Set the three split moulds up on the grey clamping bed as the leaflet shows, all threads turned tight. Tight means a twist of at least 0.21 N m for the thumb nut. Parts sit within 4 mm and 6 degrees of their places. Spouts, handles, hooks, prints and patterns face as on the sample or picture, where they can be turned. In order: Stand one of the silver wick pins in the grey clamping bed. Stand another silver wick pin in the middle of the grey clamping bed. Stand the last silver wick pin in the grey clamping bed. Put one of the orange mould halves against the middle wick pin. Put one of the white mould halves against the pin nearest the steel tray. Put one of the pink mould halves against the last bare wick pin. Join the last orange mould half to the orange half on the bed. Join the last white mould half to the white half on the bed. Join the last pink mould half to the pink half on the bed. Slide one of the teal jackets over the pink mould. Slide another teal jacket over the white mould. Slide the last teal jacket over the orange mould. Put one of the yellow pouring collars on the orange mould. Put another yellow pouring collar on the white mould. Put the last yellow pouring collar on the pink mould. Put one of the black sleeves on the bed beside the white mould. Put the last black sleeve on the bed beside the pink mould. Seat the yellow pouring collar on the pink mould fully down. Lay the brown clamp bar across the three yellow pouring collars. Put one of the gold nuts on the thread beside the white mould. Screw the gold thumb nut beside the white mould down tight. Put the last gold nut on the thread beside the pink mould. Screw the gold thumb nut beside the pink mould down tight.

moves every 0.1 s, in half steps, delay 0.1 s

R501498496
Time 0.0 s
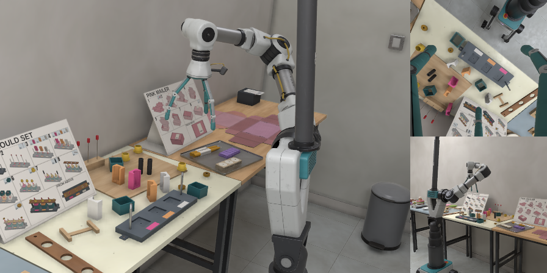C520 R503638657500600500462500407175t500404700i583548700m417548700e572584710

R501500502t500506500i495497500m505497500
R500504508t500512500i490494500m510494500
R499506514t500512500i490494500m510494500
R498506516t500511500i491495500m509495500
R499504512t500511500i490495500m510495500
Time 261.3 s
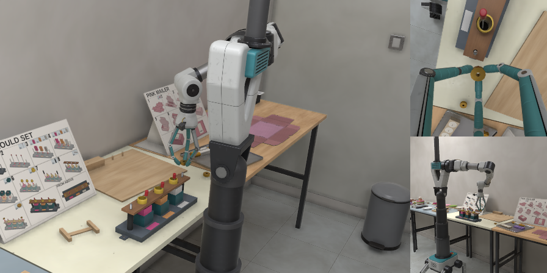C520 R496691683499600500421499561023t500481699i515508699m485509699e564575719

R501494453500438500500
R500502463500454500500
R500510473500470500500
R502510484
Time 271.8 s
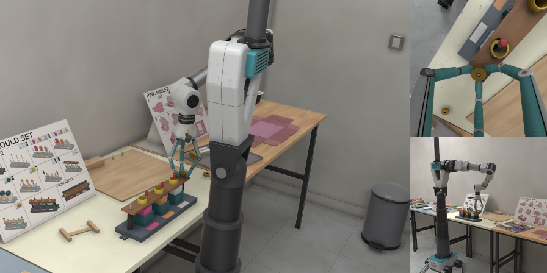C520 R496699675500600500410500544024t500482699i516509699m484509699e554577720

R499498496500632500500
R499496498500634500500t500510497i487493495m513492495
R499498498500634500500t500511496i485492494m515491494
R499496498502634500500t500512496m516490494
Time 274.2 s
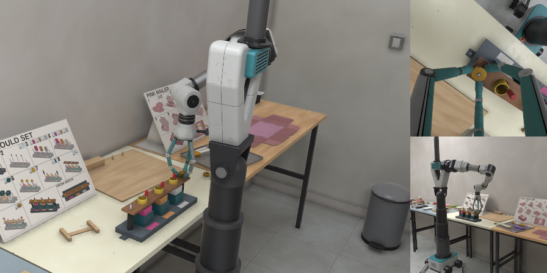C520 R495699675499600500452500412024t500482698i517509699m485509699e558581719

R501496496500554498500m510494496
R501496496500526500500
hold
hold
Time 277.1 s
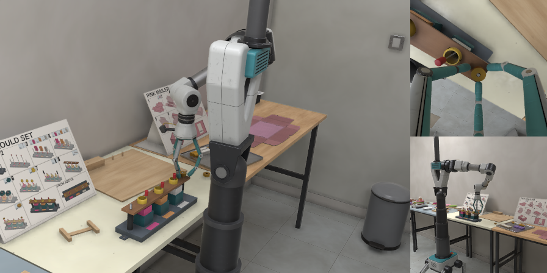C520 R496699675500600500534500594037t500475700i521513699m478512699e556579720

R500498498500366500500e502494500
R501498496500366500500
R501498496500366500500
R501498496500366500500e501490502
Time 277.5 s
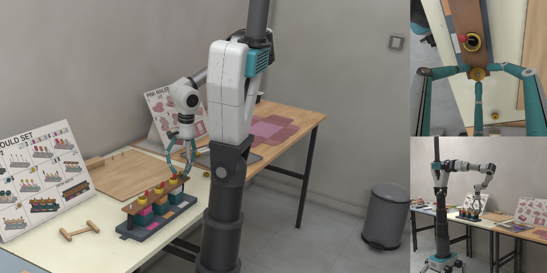C520 R495699675500600500457500590037t500475700i521513699m478512699e555578720

R501498496500366500500
R500496498500368500500
R501498496500386500500
R500498498500410500500
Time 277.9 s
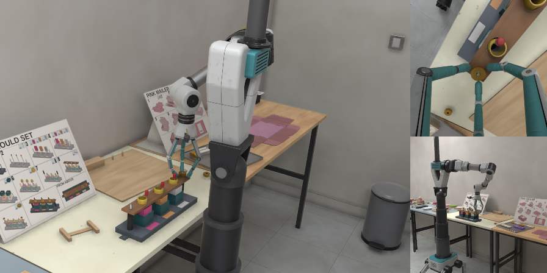C520 R495699675500600501406500533037t500475700i521513699m478512699e554577721

R501498496500446500500
R501498496500474500500
hold
hold
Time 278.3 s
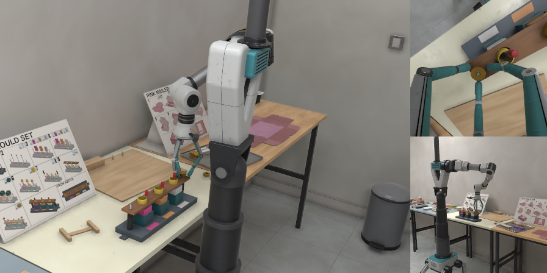C520 R495699675500600500400500501037t500475700i521513699m478512699e554577721

hold
Rt500505500i497498500m504498500
R502500499
Rt500505500i497498500m504498500
Rt500504500i497498500m504498500
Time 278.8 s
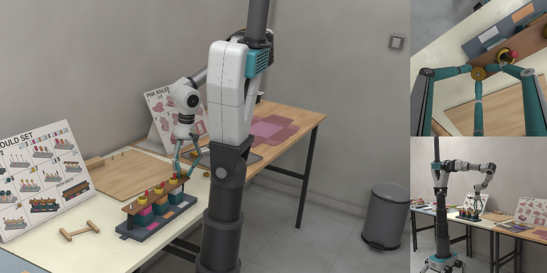C520 R495699675500600500400500501030t500479700i519511699m482511699e554577721

Ri497498500
R499498496500504500500t500503499m503498499
R499498496500520500500t500507498i492496498m508495497
R499498496500544500500t500512496i487493495m514492495
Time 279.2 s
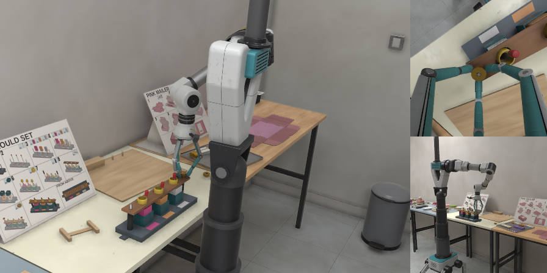C520 R496699675500600500400500502026t500481700i517510699m483510699e554577721

R501498496500572500500t500513496i486492495m514492495e506498499
R501498496500594500500t500513495i485492494m515491494
R499498496500612500500i485491494m515491494
R499498496500624500500
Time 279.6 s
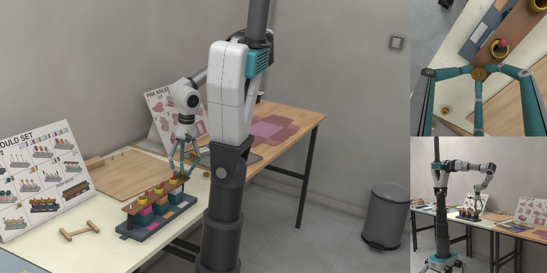C520 R496699675500600500410500544023t500482699i516509699m485509699e554577721

R499496498502632500500
R499496498502634500500
R499496498502634500500e511502498
R499496498500634500500
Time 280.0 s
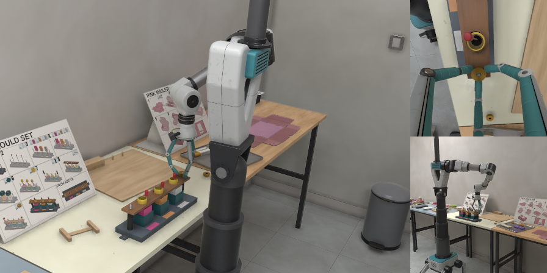C520 R496699675501600500466500594023t500482699i516509699m484508699e555579720

R499496498500634500500
R499496498500636500500
R499496498502636500500e510496500
R499496498502636500500
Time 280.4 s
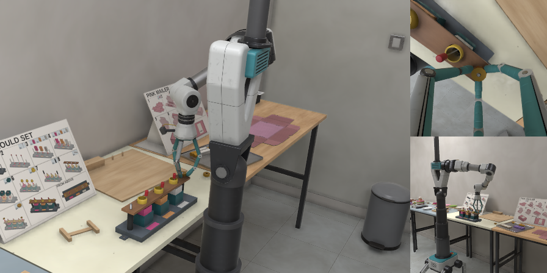C520 R496699675501600499544500590023t500482698i516509699m484509699e555579720

R499496498502634500500
R498496500502634500500
R500496500502634500500
R500496500502634500500
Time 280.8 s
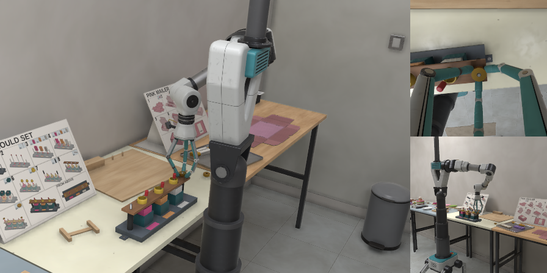C520 R496699675500600500595500531023t500482698i516510699m484509699e556580720

R500496500500634500500
R500496500500636500500
R500496498500636500500e510494500
R500496498502636500500
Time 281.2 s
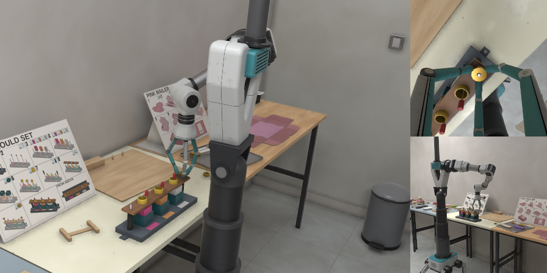C520 R495699675500600499589499454023t500482698i516510699m485509699e557581720

R500496498502634500500
R502496499502634500500t500509498i488491495m513492495
R502496499500634500500t500507499i490493496m510493496
R502496499500634500500
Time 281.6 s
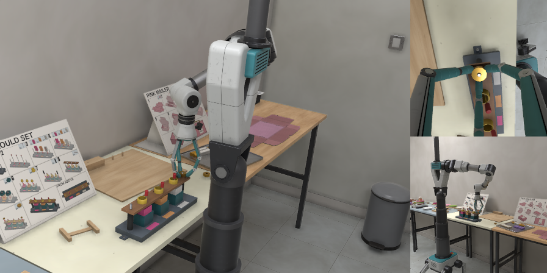C520 R495699675500600500529500404023t500482698i517509699m485510699e557581720

R502496499500634500500t500509498i487492496m511492496
R501496496500632500500t500507498i489493496m509493496
R501496496500614500500e504498499
R501496496500590500500i488494496
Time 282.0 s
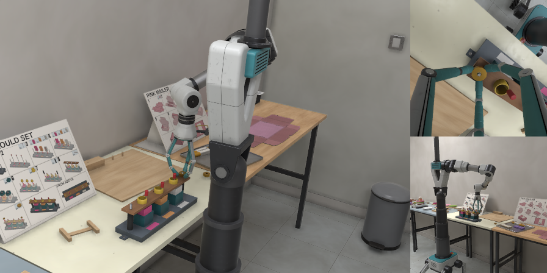C520 R495699675500600500453500412024t500482699i517509699m485509699e558582719

R501496496500554500500
R501496496500526500500
hold
hold
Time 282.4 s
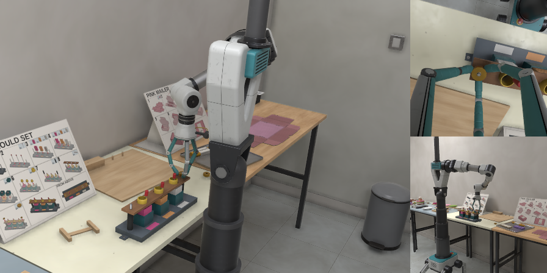C520 R495699676500600500427500431024t500482699i517509699m485509699e558582719

hold
R501494496t500504499i494497498m504497499
R501494496500496500500t500501500i500500501m500500501
R501494496500480500500t500499500i501501500m499500500
R501494496500456500500t500498500i501501500m499501500
R501496496500428500500i502501499m499501499
